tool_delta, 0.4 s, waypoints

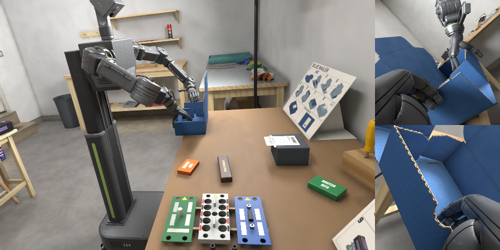R -82 481 1190, -11 99 -4, 94 11 32, 70, tips 13 -1 104, 16 82 105, 3 81 104, -10 76 102, -23 78 91. L -12 441 1437, 6 84 -53, -10 54 84, 42, tips 13 -12 104, 18 -66 105, 3 -66 105, -10 -67 103, -23 -69 92. Base. Camera 1360, -4 38 93, 100 10 0

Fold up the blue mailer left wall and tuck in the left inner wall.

R500499511505500500499t500501500i502500500m501500501r500500500l500500500 L504431507517505506501t500500500i500499500m500498501r500500500l500500500
